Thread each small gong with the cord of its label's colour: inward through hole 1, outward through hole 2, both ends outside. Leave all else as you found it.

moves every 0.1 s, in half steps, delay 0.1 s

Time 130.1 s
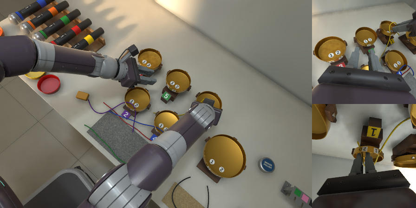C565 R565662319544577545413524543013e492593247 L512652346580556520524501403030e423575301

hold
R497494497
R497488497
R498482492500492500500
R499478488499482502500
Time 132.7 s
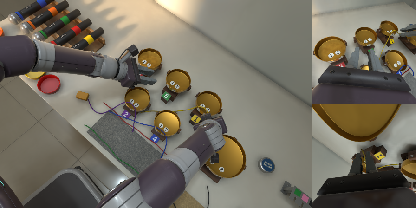C565 R566666307536582545415549481016e496589241 L512652346580556520524501403030e423575301

R503512503
R501506502
R500502500
R498498499500500500484
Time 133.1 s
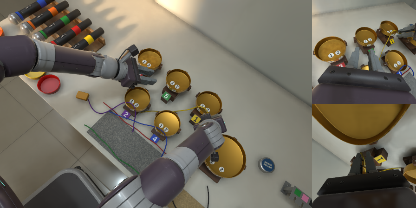C565 R567669309536582545415548480016e497594242 L512652346580556520524501403030e423575301

R498498499
hold
hold
hold
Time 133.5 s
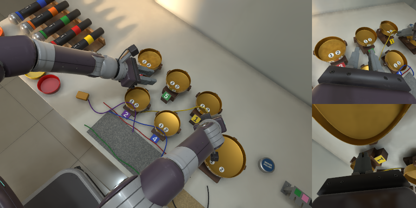C565 R567669309536582545415548480003e497594242 L512652346580556520524501403030e423575301

hold
R496498495
R497496488
R493492483
R487488477
R480482475
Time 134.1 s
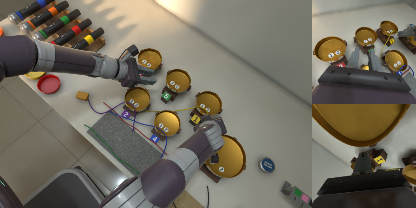C565 R567668306536582545415548480003e497589240 L512652346580556520524501403030e423575301

R478478475
R482478480
R485484486
hold
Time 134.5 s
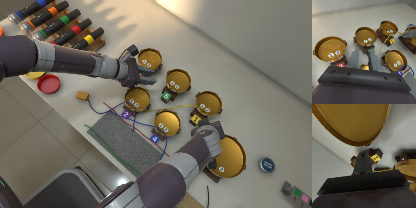C565 R563665302536582545415549480003e495582239 L512652346580556520524501403030e423575301

hold
hold
hold
R498496499500500500510 L487498506
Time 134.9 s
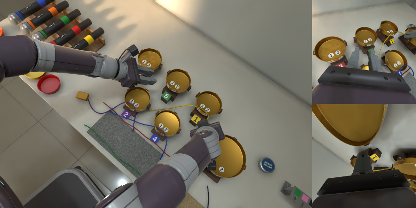C565 R563664301536582545415548480003e495581238 L512652346580556520524501403030e423575301

L472498519
R495490497 L452498537
R492484494 L436498550
R488474489499500498500 L429498556
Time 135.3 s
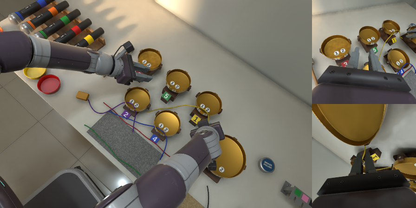C565 R562663301536582545415548480013e494580238 L506652350580556520524501403030e420574304

R481466485497498497500 L429498556498498501500
R462472478490494493500 L429496556
R444486473480490487500 L432498553
R435498469474488483500 L451498537
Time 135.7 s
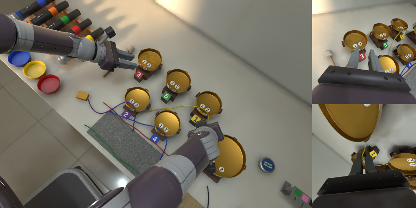C565 R558658298537582543416550477013e491572236 L491651363580556520525500403030e412572311

R433506470472488483500 L471498523
R431512470470486484500 L483498513
R424514468466484483500 L491498505
R415514465461482482500
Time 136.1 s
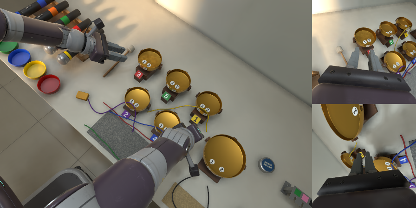C565 R544659292544584530426553459013e481563238 L483651370580556520525500403030e408573315

R407514461459482481500
R402514458457480481500
R402516456454480484500
R402516456452480487500
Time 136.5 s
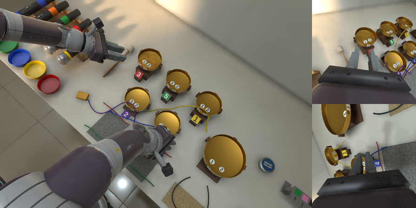C565 R524662284553584512441547434013e469559241 L483651370580556520525500403030e407573315

R400516456452482491500
R400516456452482493500
R405514459452484493500
R412512461455484495500
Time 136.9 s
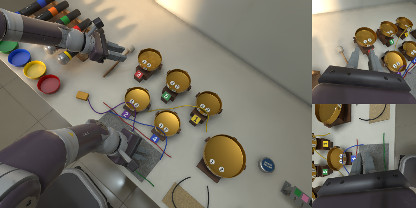C565 R503665275559580492455524414013e456559246 L483651370580556520525500403030e407573315

R432510468464488498500
R456508478477494500500
R478504488488498501500
hold
